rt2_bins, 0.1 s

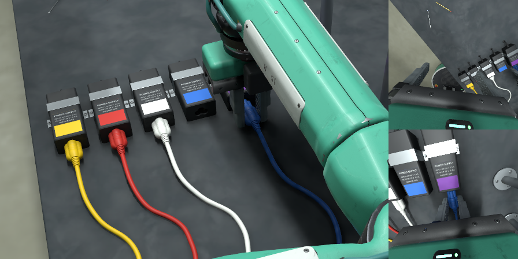R 603 -268 18, 1 1 -100, 70 -71 1, 21. L 629 61 200, 0 0 -100, 0 -100 0, 110. Camera 35 -548 624, 59 39 -70, 48 -87 -8

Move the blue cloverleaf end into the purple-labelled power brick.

0 129 130 128 128 128 128 254 128 128 128 128 128 128 0
